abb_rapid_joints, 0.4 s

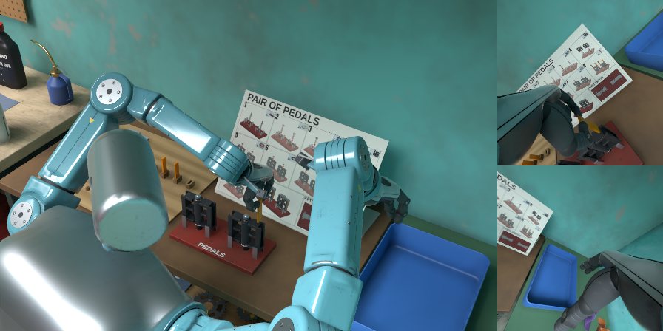R joints 26 134 26 106 120 -80 44, 422 -340 361, 0 0 -100, 97 -26 0, 96, tips 15 -12 123, 21 106 124, 4 106 125. L joints 143 6 -105 102 87 -82 103, 505 -20 175, 4 1 -100, -99 -16 -4, 4, tips 18 -32 106, 19 -59 108, 7 -44 65. Torso joints 188. Base. Camera -293 -671 1067, 61 52 -60, 66 -75 1
T_ROB_R: MoveAbsJ [25.9,134.3,25.7,106.3,119.8,-79.6,44.4], vmax, fine, tool0;
T_ROB_R: g_MoveTo 96.0;
T_ROB_R: Set_thumb [15.0,-12.1,123.1];
T_ROB_R: Set_index [21.2,105.6,124.2];
T_ROB_R: Set_middle [4.0,106.3,125.3];
T_ROB_L: MoveAbsJ [142.6,6.5,-104.6,101.8,87.3,-81.8,102.9], vmax, fine, tool0;
T_ROB_L: g_MoveTo 3.9;
T_ROB_L: Set_thumb [18.2,-32.5,106.5];
T_ROB_L: Set_index [18.5,-59.2,107.9];
T_ROB_L: Set_middle [6.6,-43.6,65.1];
Set_torso [188.5];
Set_base [0.0,0.0,0.0];

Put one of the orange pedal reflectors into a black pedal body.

T_ROB_R: Set_thumb [15.0,-12.0,123.1];
T_ROB_L: MoveAbsJ [141.6,5.7,-104.8,102.3,86.0,-80.9,103.6], vmax, fine, tool0;
T_ROB_L: g_MoveTo 0.0;
T_ROB_L: Set_thumb [18.4,-34.4,104.8];
T_ROB_L: Set_index [19.1,-55.8,106.1];
T_ROB_L: Set_middle [6.5,-43.6,65.0];
